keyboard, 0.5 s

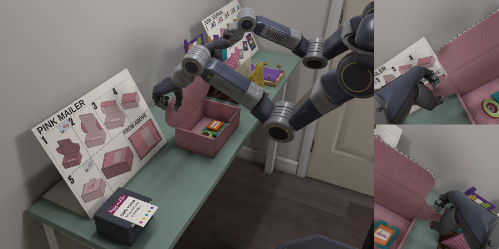R 83 624 1308, -8 99 -12, -88 -1 47, 29, tips 15 25 125, 24 68 125, 6 69 125, -10 41 66, -21 39 59. L -58 625 1044, 6 99 13, 88 1 -48, 25, tips 15 -27 124, 24 -67 125, 6 -68 125, -10 -40 66, -21 -39 59. Base. Camera 815, 0 56 83, 100 1 0

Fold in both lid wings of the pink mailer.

R> x15 thumb 0 1 0 index 0 -4 0 middle 0 -5 0 L> x15 thumb 0 -4 1 index 0 6 1 middle 0 4 0
